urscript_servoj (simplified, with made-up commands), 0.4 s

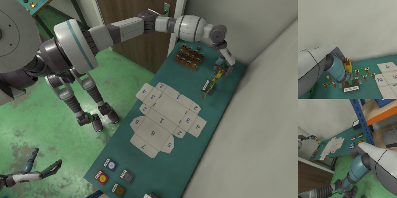R joints 75 90 -86 124 143 -44 -14, 370 -246 176, -60 67 -44, 80 55 -24, 119, tips 21 -14 152, 30 130 154, 6 130 155. L joints -18 56 63 83 86 -64 4, 403 893 205, 26 -34 -90, -81 -59 -1, 16, tips 21 -33 153, 23 -83 155, 9 -54 87. Torso joints 481. Base. Camera 656 248 1183, -30 16 -94, 47 88 0
right: servoj([1.3114, 1.5671, -1.4959, 2.1702, 2.5007, -0.7684, -0.2430])
right: rq_move(0)
right: set_thumb([0.021, -0.014, 0.152])
right: set_index([0.030, 0.130, 0.154])
right: set_middle([0.006, 0.130, 0.155])
left: servoj([-0.3118, 0.9733, 1.0923, 1.4499, 1.4971, -1.1112, 0.0748])
left: rq_move(221)
left: set_thumb([0.021, -0.033, 0.153])
left: set_index([0.023, -0.083, 0.155])
left: set_middle([0.009, -0.054, 0.087])
set_torso([0.481])
set_base([0.000, 0.000, 0.0000])

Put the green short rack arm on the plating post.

left: servoj([-0.3139, 0.9796, 1.1111, 1.4353, 1.5041, -1.1278, 0.0627])
left: set_middle([0.008, -0.054, 0.092])
